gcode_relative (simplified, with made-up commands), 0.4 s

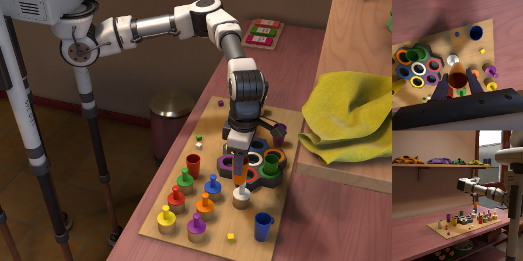R 752 -174 168, 1 0 -100, 0 -100 0, 39. Base. Camera 895 -938 888, -25 74 -62, 95 32 0

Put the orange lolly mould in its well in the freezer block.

G91 G1 X27.0 Y93.0 Z4.4 A0.0 B0.0 C0.0 S36.8
